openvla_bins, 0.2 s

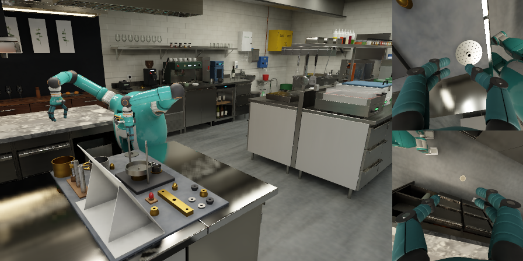R -923 -86 1749, -1 96 29, -45 26 -86, 67, tips 0 -43 145, 12 42 146, -12 41 147. L -407 54 1595, 0 96 29, -33 -28 90, 28, tips 0 23 146, 12 -22 147, -12 -22 146. Base. Camera 658, 0 -95 -30

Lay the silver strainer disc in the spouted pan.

128 128 128 128 128 128 136 128 128 128 128 128 128 128 128 128 124 143 152 127 148 134 59 128 128 128 128 128 128 128 128 128 128 128 128
